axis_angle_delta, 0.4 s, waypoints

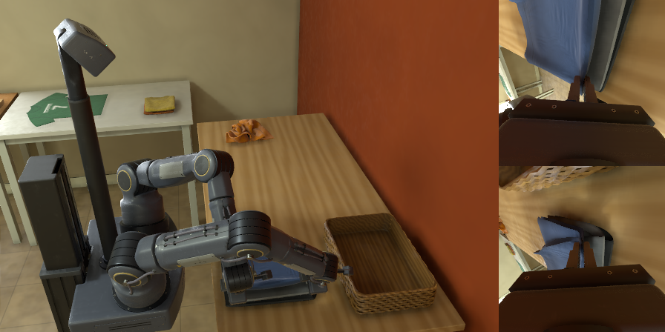R 559 -105 59, 1 63 -78, -1 -78 -63, 7. L 326 -100 59, 1 63 -78, -1 -78 -63, 7. Base. Camera 223 -1160 1111, 13 85 -50, 99 -16 -3

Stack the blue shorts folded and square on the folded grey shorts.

right position: 0.0 -0.9 -0.2; rotation: 0.95 -0.30 0.06 0.1; gripper: 0.5
left position: 0.0 -0.9 -0.3; rotation: 0.21 0.65 -0.73 0.1; gripper: 0.7
base: 0.0 0.0 0.0
